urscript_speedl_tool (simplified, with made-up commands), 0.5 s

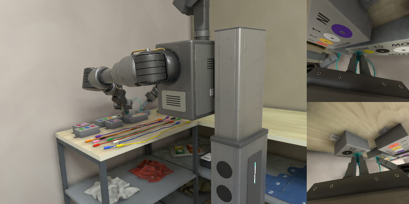R -96 320 1574, -71 70 -5, 6 0 -100, 10. L -194 322 1481, 9 62 78, -99 0 11, 10. Base. Camera 380, -1 18 98, 100 5 0

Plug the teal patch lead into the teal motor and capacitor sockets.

right: speedl(in_tool([-0.001, -0.001, -0.006, 0.00, 0.00, 0.00]), a=5)
right: rq_move(196)
left: speedl(in_tool([-0.004, 0.000, -0.005, 0.00, 0.01, 0.00]), a=5)
left: rq_move(196)
set_base([0.000, 0.000, 0.000])
